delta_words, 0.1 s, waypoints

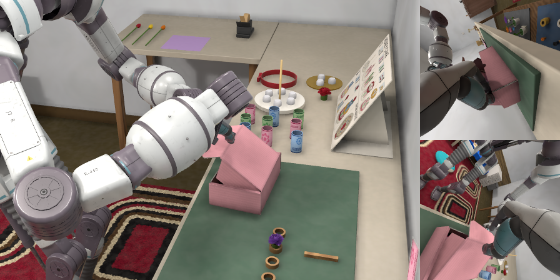R 14 696 1235, 37 80 46, -78 0 63, 26, tips 21 26 153, 22 90 155, 9 55 93. L 83 803 1370, 93 16 -32, 32 0 95, 0, tips 22 -51 152, 25 -68 154, 9 -56 79. Base. Camera 900, -1 50 87, 100 2 0

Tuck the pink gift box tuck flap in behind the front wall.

R right 13 down 17 away 33 tipaway 2 ccw 13 tipright 1 close 1t501500500i500500500m500500500 L down 2 tipaway 0t500472487i506532484m500500500 B501500500
